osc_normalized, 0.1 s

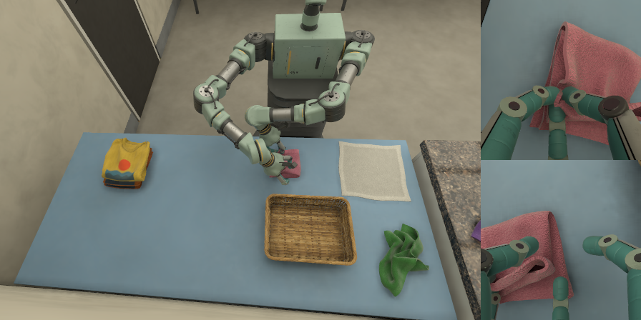R 538 -79 871, -11 47 -88, 68 -61 -41, 52, tips 0 -34 146, 30 17 147, -29 17 147. L 410 -96 840, 11 45 -89, 60 68 42, 2, tips 0 10 147, 8 -4 148, -4 -7 147. Base. Camera 1026 -159 1835, -49 -10 -87, -8 99 -7

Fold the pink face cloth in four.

[-0.015, -0.002, -0.016, -0.056, 0.003, -0.014, 0.27, 0.000, 0.000, 0.000, 0.000, 0.000, 0.000, 0.000, 0.000, 0.000, 0.001, -0.004, -0.002, -0.002, -0.012, 0.000, 0.84, 0.000, 0.000, 0.000, 0.000, 0.000, 0.000, 0.000, 0.000, 0.000, 0.000, 0.000, 0.000]
